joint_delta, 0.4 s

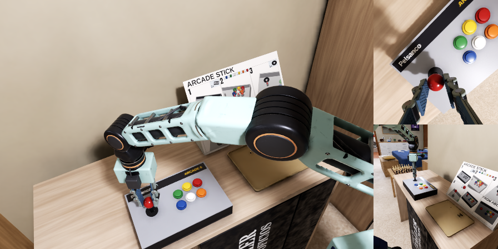R joints -65 59 -11 57 11 65 69, 354 565 120, -1 -1 -100, -25 -97 1, 33. Torso joints 342. Base. Camera -114 461 817, 74 -6 -67, -17 -98 -10

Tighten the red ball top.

R458514409500586506948492 B500500500
